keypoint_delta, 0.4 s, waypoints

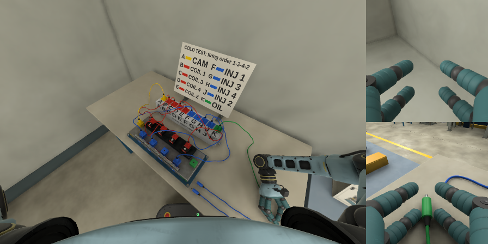R 376 623 -9, 2 34 -94, -100 0 -3, 18, tips 19 -17 131, 19 17 131, -19 16 131, -19 -15 131. L -425 -51 355, 11 -75 65, 47 62 63, 30, tips 19 23 131, 19 -24 131, -19 -24 131, -19 23 131. Base. Head -2 52. Camera 1470, 0 79 61, 100 0 0

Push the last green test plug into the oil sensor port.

R500501499492501501510501501t500504499i500496500m500496500r500502501 L501500500502502503497496497t500501500i500500500m500500500r500500500 B500500500 E500500
